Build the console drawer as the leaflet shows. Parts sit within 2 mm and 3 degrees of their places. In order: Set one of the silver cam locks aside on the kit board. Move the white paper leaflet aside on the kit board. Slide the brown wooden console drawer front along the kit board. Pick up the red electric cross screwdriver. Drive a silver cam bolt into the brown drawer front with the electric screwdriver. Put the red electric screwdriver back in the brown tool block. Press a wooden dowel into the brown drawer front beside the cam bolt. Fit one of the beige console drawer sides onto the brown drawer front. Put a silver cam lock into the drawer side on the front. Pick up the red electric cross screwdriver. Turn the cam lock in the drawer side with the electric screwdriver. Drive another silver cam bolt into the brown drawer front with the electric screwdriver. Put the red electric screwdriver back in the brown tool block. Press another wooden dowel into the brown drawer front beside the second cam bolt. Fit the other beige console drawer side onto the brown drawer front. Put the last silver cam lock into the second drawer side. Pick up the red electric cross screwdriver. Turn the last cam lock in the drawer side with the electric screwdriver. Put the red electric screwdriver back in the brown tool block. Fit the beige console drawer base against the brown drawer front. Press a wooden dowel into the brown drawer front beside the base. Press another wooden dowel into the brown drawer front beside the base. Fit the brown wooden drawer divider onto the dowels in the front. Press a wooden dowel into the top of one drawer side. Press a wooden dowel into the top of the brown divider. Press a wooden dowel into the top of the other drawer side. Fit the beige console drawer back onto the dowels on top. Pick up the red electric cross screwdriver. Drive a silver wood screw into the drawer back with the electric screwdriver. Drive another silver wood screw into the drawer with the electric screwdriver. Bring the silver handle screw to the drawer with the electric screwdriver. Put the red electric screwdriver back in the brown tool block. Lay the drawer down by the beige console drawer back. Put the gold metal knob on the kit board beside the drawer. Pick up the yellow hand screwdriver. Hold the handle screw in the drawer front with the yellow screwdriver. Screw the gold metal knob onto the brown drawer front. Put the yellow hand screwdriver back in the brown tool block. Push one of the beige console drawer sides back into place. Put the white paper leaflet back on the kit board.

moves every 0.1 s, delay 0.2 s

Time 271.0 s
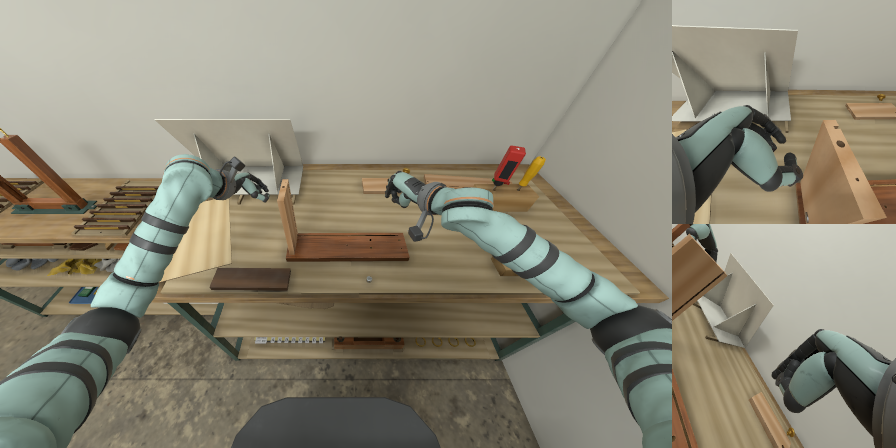C546 R530593365477580555458441569000t517537567i514540605m505537562e605593280 L454598373566574513534486407009t515476590i515445592m505464563e404599286 E500542

R500499498510511507500 L503482512494491514500
R500499498508509505500 L503483512494491514500
R500499498505505503500 L503485512494490514500
R500499499 L504486512494490514500
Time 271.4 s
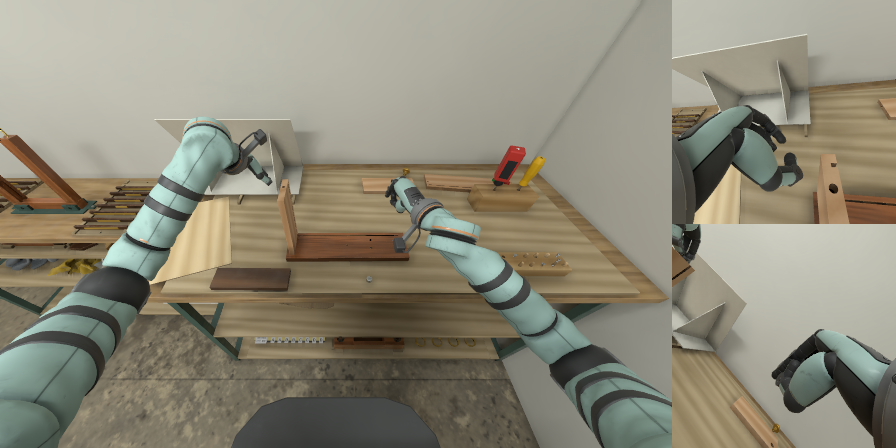C546 R530593364479568570478427564000t517537567i514540605m505537562e595609272 L454591379547587514549487414009t515476590i515445592m505464563e410587298 E500542

L504487512495491514500
L503488512495491515500
L503489512494491515500
L503490511494491514500
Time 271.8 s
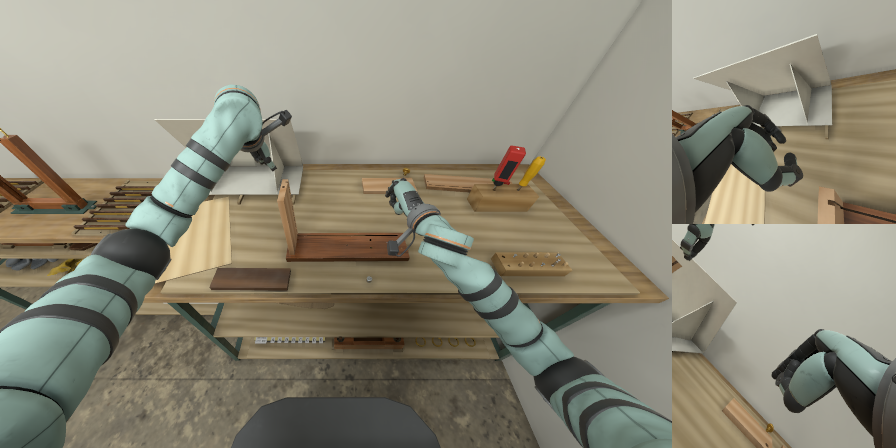C546 R530593364480564574483423562000t517537567i514540605m505537562e591613270 L455585384526596511563491423009t515476590i515445592m505464563e420576307 E500542

L503492509496492511500
L502494507497494508500
L500495503499497505500
hold
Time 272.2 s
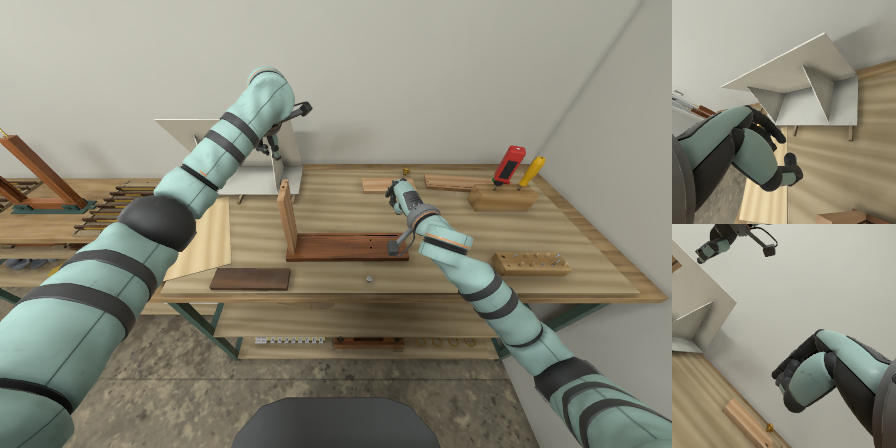C546 R530593364480564574483423562000t517537567i514540605m505537562e591613270 L455582390505600504574499433009t515476590i515445592m505464563e434564312 E500542

hold
hold
hold
hold
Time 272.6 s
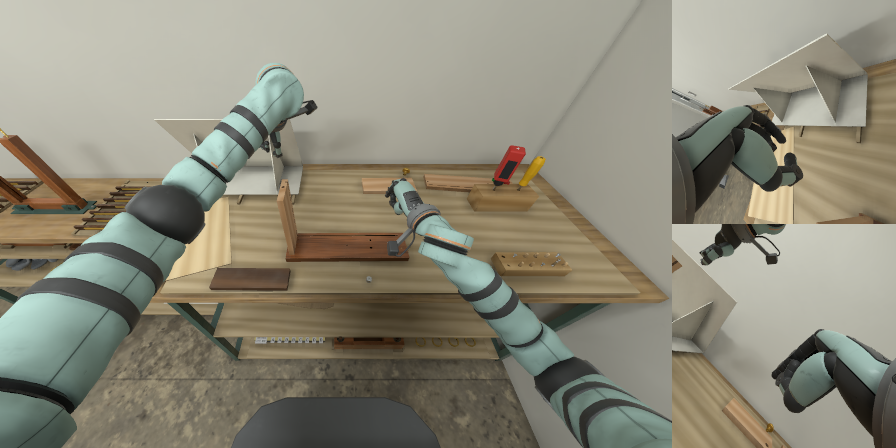C546 R530593364480564574483423562000t517537567i514540605m505537562e591613270 L455581391500600503576502435009t515476590i515445592m505464563e437561312 E500542

hold
L499498497
hold
hold
hold
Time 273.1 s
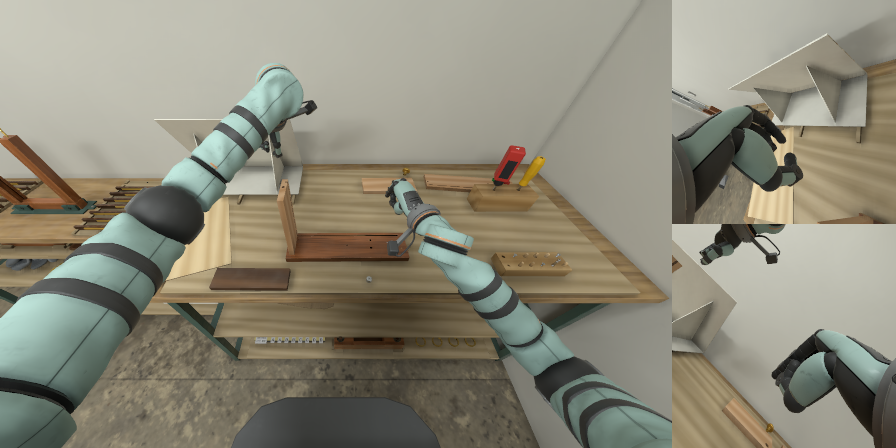C546 R530593364480564574483423562000t517537567i514540605m505537562e591613270 L455581391500600503576502435009t515476590i515445592m505464563e437561312 E500542

L500499498 B502498497
B507492488
B513483476
B520474464
B526467452
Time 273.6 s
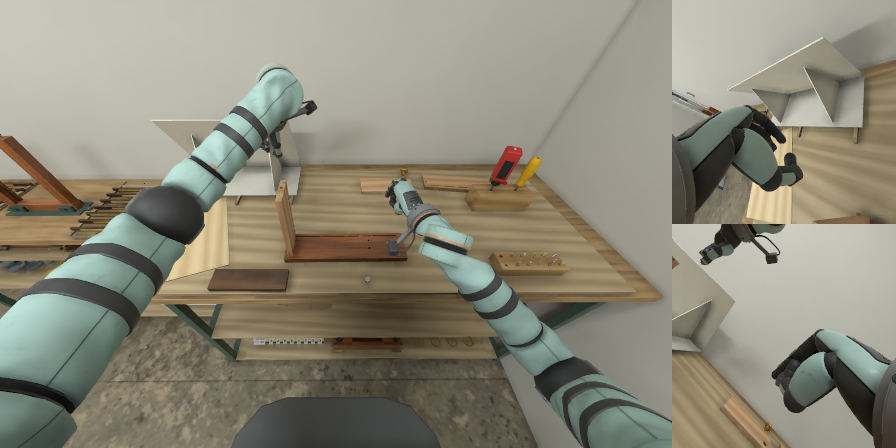C546 R530592365480564574483423562000t517537567i514540605m505537562e592613271 L456581391501600503576501435009t515476590i515445592m505464563e438561313 E500542

B531460442
B534454435
B537450431
B538448427
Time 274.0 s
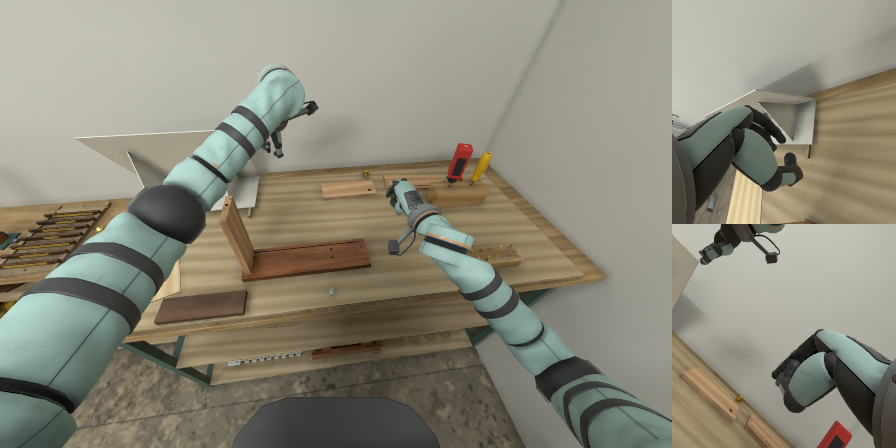C546 R531593365480564574483423562000t517537567i514540605m505537562e592613270 L456581391501600503576501435009t515476590i515445592m505464563e438561313 E500542

B538448427
B537449428
B535452433
B532457439
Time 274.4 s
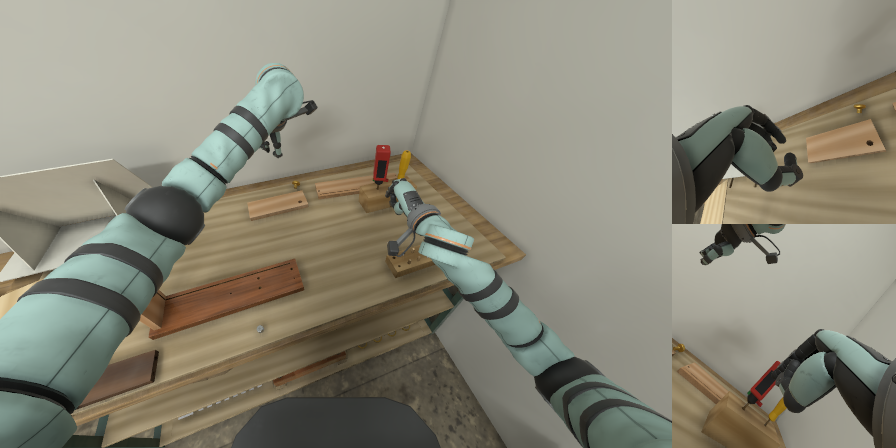C546 R530593364480564574483423562000t517537567i514540605m505537562e591613269 L456581390501600503576501435009t515476590i515445592m505464563e437561312 E500542

B528463447
B523470458
B517479470
B510488482
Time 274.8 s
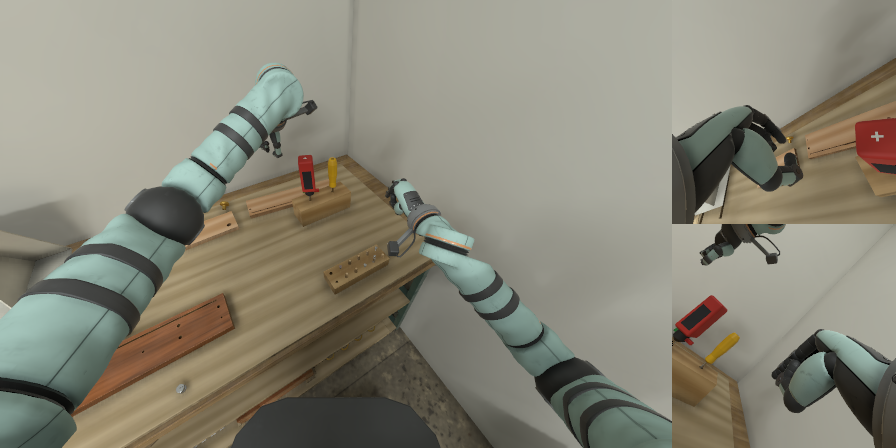C546 R530593363480564574483423562000t517537567i514540605m505537562e592613268 L455581390500600503576502435009t515476590i515445592m505464563e437561313 E500542

hold
hold
hold
hold
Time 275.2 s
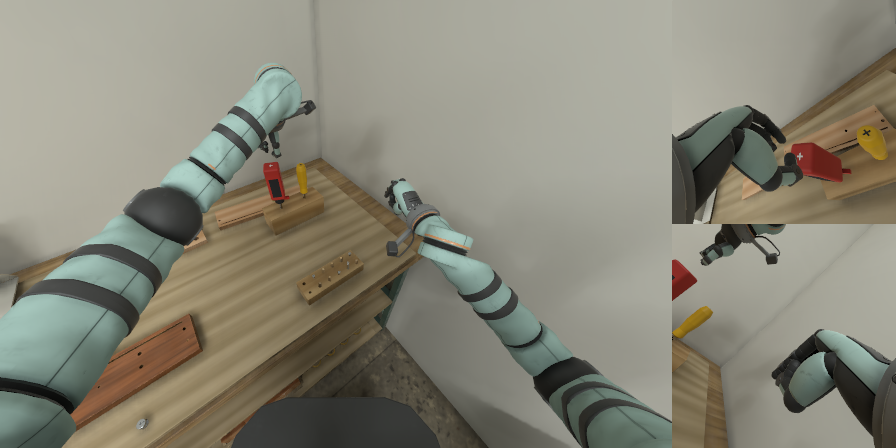C546 R529593363480564574483423562000t517537567i514540605m505537562e589613269 L455581390500600503576502435009t515476590i515445592m505464563e434562311 E500542

hold
hold
hold
hold
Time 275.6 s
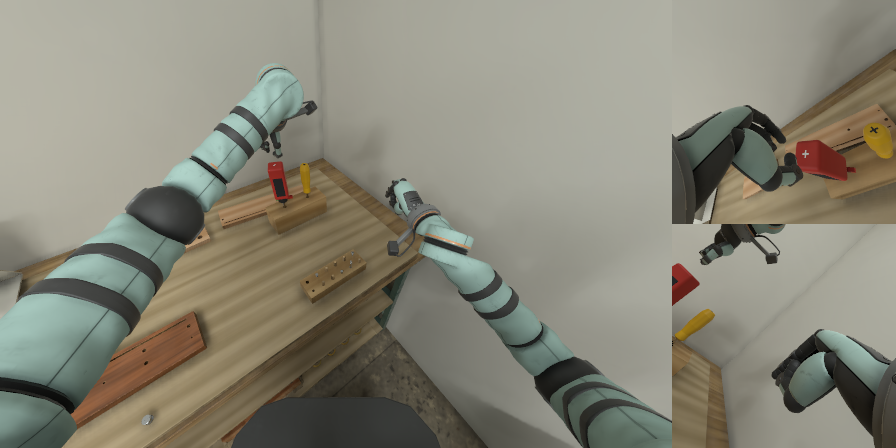C546 R530593364480564574483423562000t517537567i514540605m505537562e591613270 L456581391500600503576502435009t515476590i515445592m505464563e437561313 E500542

hold
hold
Li500499501
Lt500503504i499494506m500500505
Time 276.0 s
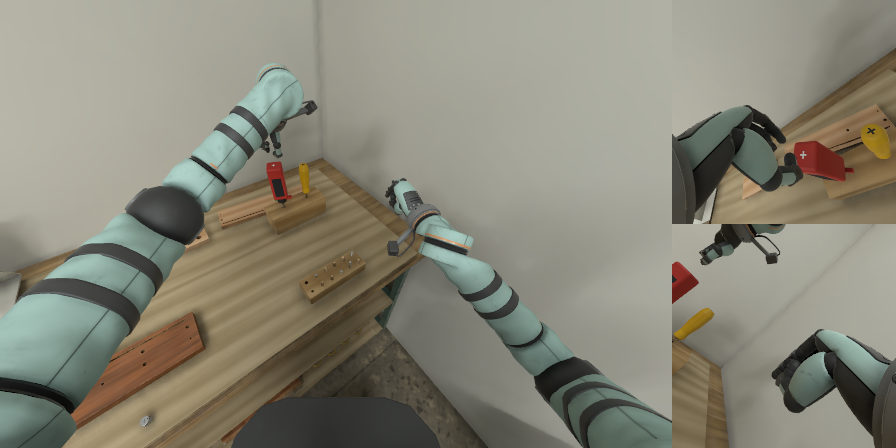C546 R530593364480564574483423562000t517537567i514540605m505537562e591613270 L456581391500600503576502435009t515476590i515445592m505464563e437561312 E500542

Lt500514512i500483512m499496520
Lt501523514i501472511m498476537
Lt500529509i503476507m498456536
Lt498519503i504483500m499456522
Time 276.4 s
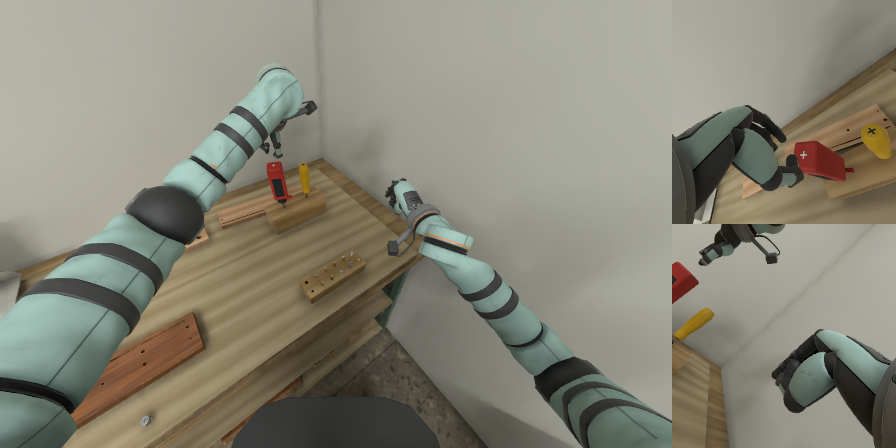C546 R530593364480564574483423562000t517537567i514540605m505537562e591613270 L456581391500600503576502435016t515480595i514438599m505464569e437561312 E500542

Lt497513499
Lm500485499
Lm500491500
Lt500499500i500502501m500498500
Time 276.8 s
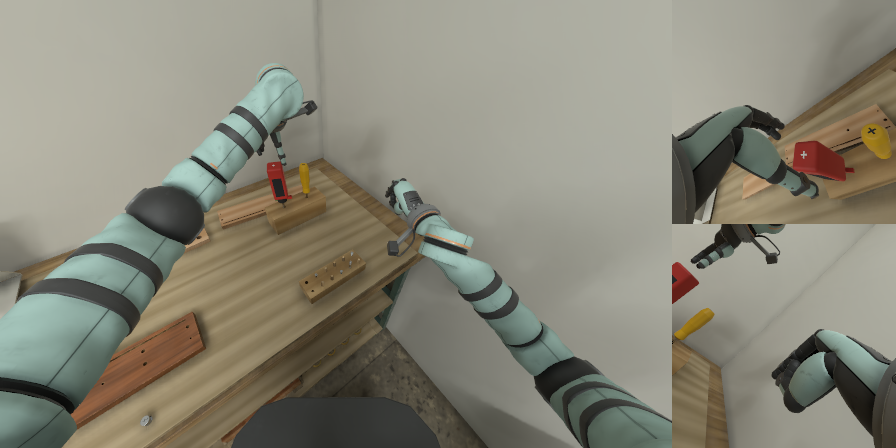C546 R530593364480564574483423562000t518537567i514540605m505537562e591613270 L456581391500600503576502435079t514507604i518412604m503419606e437561312 E500542

L499499499t500491501i500510501m500506500
L500500501500501500500m500510500
L500500501t500493501m500505500
Lt500499500i500501500m500501500
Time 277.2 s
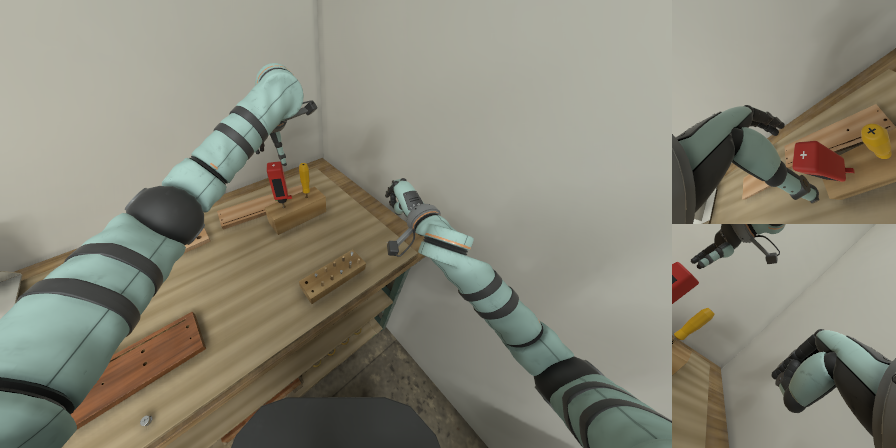C546 R530593364480564574483423562000t517537567i514540605m505537562e591613270 L455581391500600503576502435075t513505604i518417605m503416605e437561312 E500542

Lt500494501i500504501m500502500
Lt500498500i500501500
Lt500497500i500504500m500501500
L499503498500504500500t500494500i500505500m500502500
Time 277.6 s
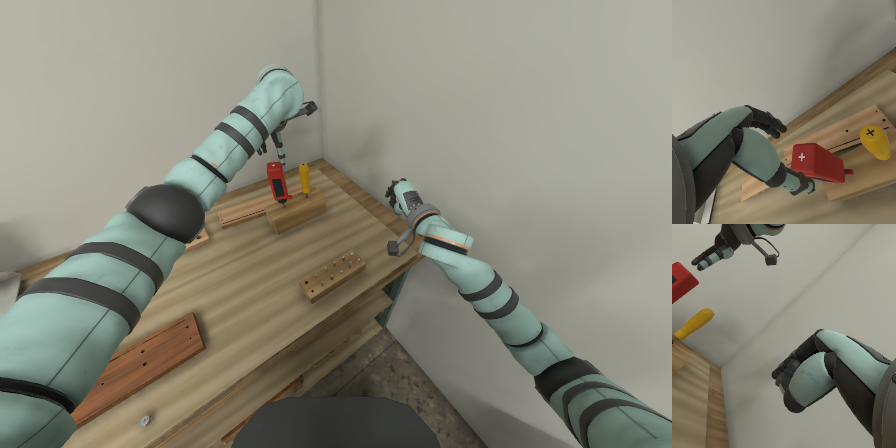C546 R530593364480564574483423562000t517537567i514540605m505537562e591613270 L456582392500600503575502434067t513501605i518421605m503420605e437561312 E500542

L500509499499510500500t500501500i500501500m500501500
L500516499498512500500t500497500i500502500m500505500
L499522499499510500500t500501500m500502500
L499526499499507500500t500497500i500503500
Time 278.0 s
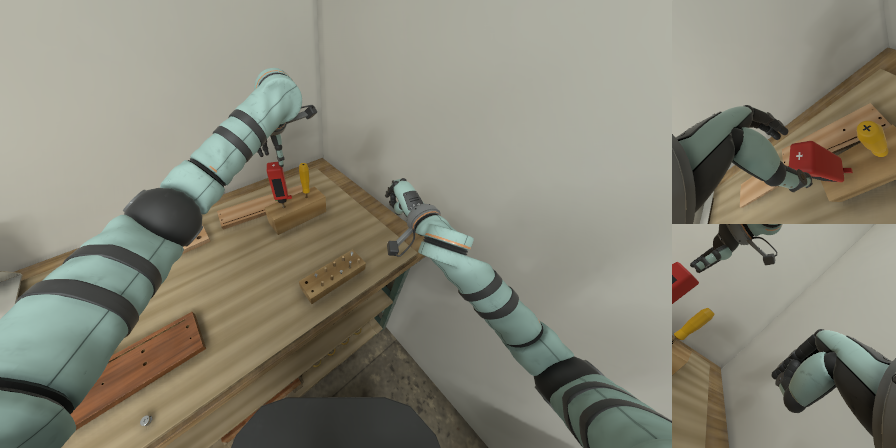C546 R530593364480564574483423562000t517537567i514540605m505537562e591613270 L456584392500600502570501429059t513496605i518426605m503422605e435563312 E500542

L500527498t500500499i500502500m500502500
L500524498t500498499i500503500m500505500
L500519498t500497500
L499513499i500502500m500501500
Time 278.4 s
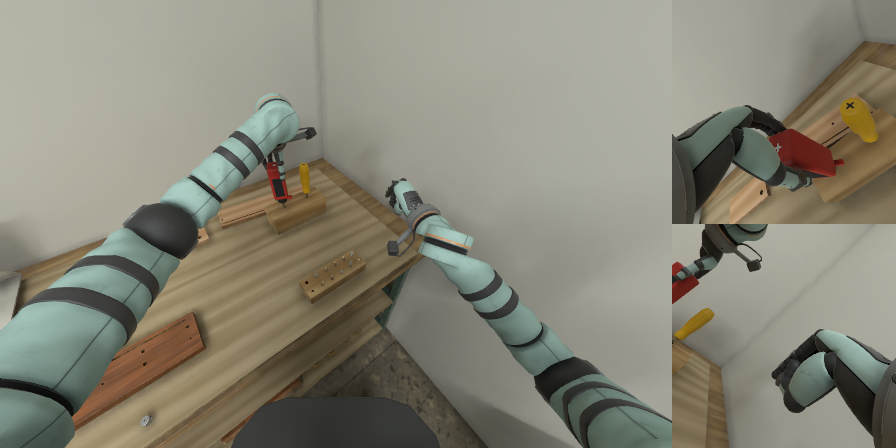C546 R530593364480564574483423562000t517537567i514540605m505537562e591613270 L456595392500600500562500422056t513495605i518428605m503425605e432569311 E500542

L499508499t500493500i500505500m500501500
L500504498t500490500i500507500m500503500
Lt500494500i500504500m500502500
Lt499497500
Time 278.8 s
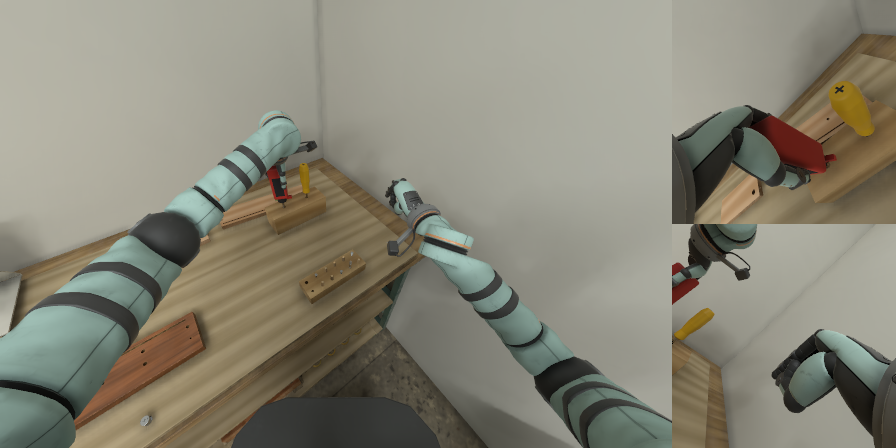C546 R530593364480564574483423562000t517537567i514540605m505537562e591613270 L456602392500600500562500422050t513492605i518431605m503428605e432572310 E500542

hold
Lt499501500i500501500
L499502499t500498500i500503500m501504500
Lt500496500i500504500
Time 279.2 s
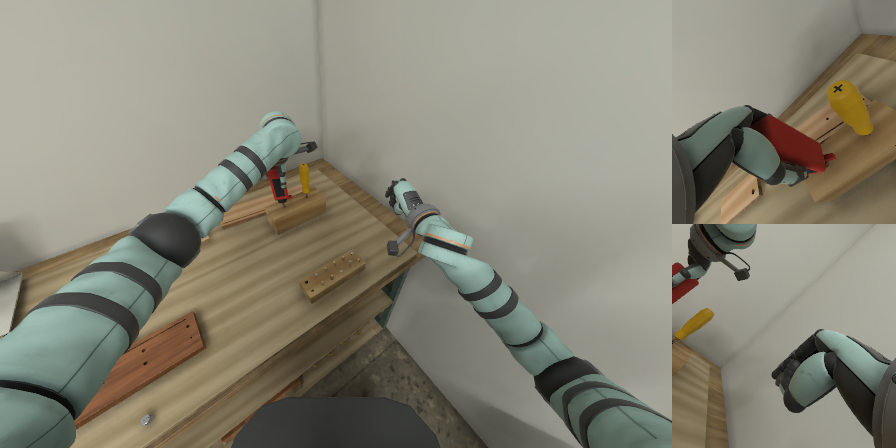C546 R530593365480564574483423562000t517537567i514540605m505537562e591613270 L456602392500600500562500422045t513488605i518433605m503428605e432572310 E500542

Lt500497500i500503500m500503500
hold
hold
hold
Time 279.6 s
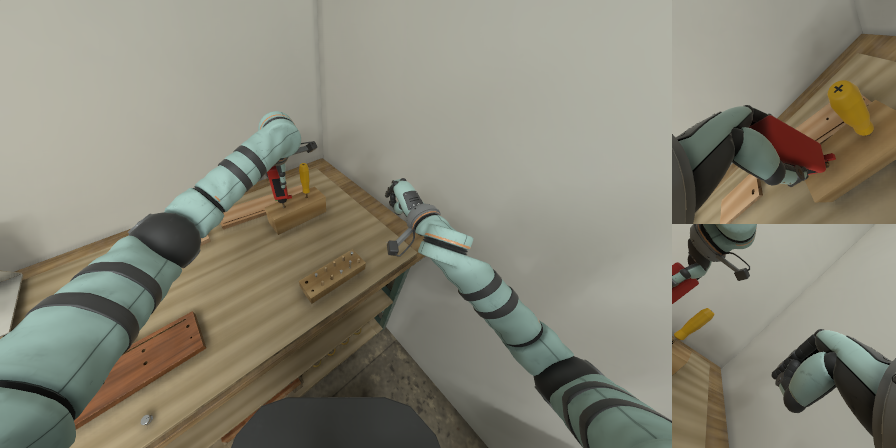C546 R530593365480564574483423562000t517537567i514540605m505537562e591613270 L456602392500600500562500422045t513488605i518433606m503428605e432572310 E500542

hold
hold
hold
hold
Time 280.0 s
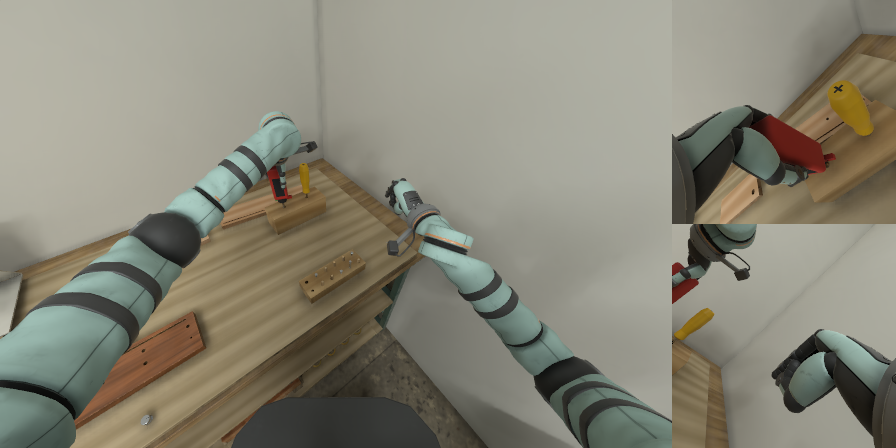C546 R530593365480564574483423562000t517537567i514540605m505537562e591613270 L456602392500600500562500422045t513488605i518433606m503428605e432572310 E500542

hold
hold
hold
hold
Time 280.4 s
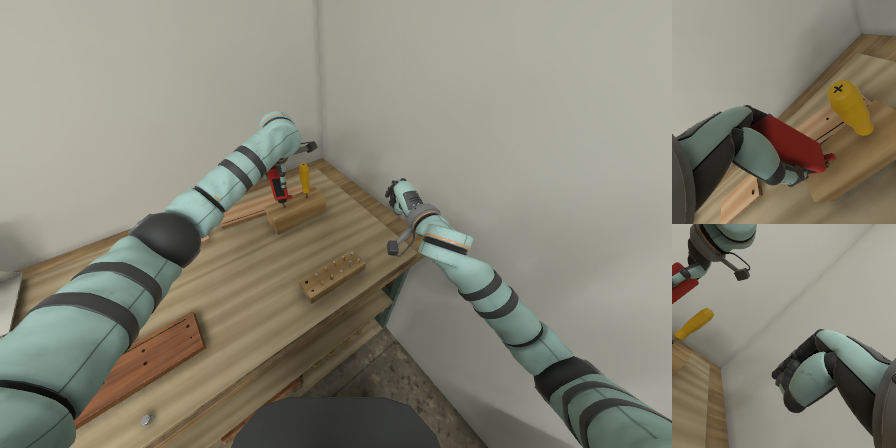C546 R530593365480564574483423562000t517537567i514540605m505537562e591613270 L456602392500600500562500422045t513488605i518433606m503428605e432572310 E500542

hold
hold
hold
hold
